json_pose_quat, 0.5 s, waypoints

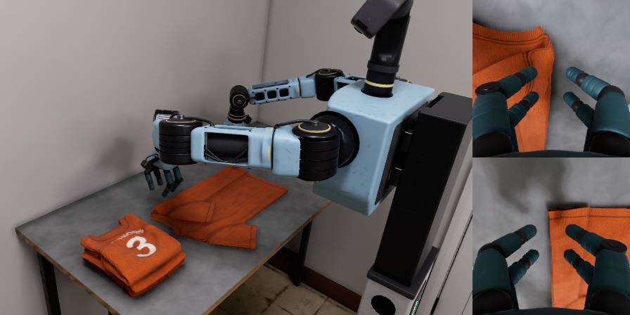R 589 -193 80, 8 0 -100, -100 -1 -8, 34, tips 18 -25 131, 19 25 131, -19 25 131, -19 -25 131. L 581 154 84, 8 1 -100, 99 9 8, 34, tips 19 25 131, 19 -25 131, -19 -25 131, -19 25 131. Base. Camera -219 893 747, 52 -72 -45, -79 -61 8
{"right": {"position": [0.589, -0.193, 0.080], "rotation": [0.026, -0.710, 0.704, -0.029], "gripper": 0.034, "thumb": [0.018, -0.025, 0.131], "index": [0.019, 0.025, 0.131], "middle": [-0.019, 0.025, 0.131], "ring": [-0.019, -0.025, 0.131]}, "left": {"position": [0.581, 0.154, 0.084], "rotation": [0.026, 0.673, 0.739, 0.028], "gripper": 0.034, "thumb": [0.019, 0.025, 0.131], "index": [0.019, -0.025, 0.131], "middle": [-0.019, -0.025, 0.131], "ring": [-0.019, 0.025, 0.131]}, "base": [0.000, 0.000, 0.000]}

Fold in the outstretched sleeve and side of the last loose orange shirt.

{"right": {"position": [0.445, -0.195, 0.084], "rotation": [0.002, -0.710, 0.704, -0.003], "middle": [-0.019, 0.026, 0.131], "ring": [-0.019, -0.026, 0.131]}, "left": {"position": [0.396, 0.111, 0.093], "rotation": [-0.001, 0.552, 0.834, 0.001], "index": [0.019, -0.026, 0.131]}}
